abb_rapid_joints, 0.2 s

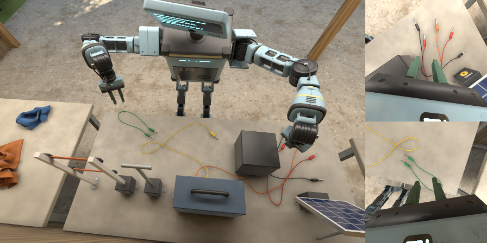R joints 64 92 -17 130 100 -86 16, 386 -383 231, 32 14 -94, 42 -91 0, 31. L joints 135 47 -112 68 93 -109 148, 540 471 200, -27 29 -92, 74 67 0, 31. Torso joints 424. Base. Camera 930 19 997, -50 -7 -86, -9 100 -2
T_ROB_R: MoveAbsJ [64.0,91.6,-17.4,130.0,99.5,-86.2,15.8], vmax, fine, tool0;
T_ROB_R: g_MoveTo 30.8;
T_ROB_L: MoveAbsJ [134.7,47.1,-111.9,67.8,93.0,-108.8,148.1], vmax, fine, tool0;
T_ROB_L: g_MoveTo 31.1;
Set_torso [423.5];
Set_base [0.0,0.0,0.0];

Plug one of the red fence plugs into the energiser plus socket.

T_ROB_R: MoveAbsJ [63.8,91.7,-17.6,130.0,99.3,-86.1,15.8], vmax, fine, tool0;
T_ROB_L: MoveAbsJ [133.1,50.1,-114.4,66.1,94.0,-106.7,153.4], vmax, fine, tool0;
Set_torso [424.6];
Set_base [0.1,0.0,0.0];
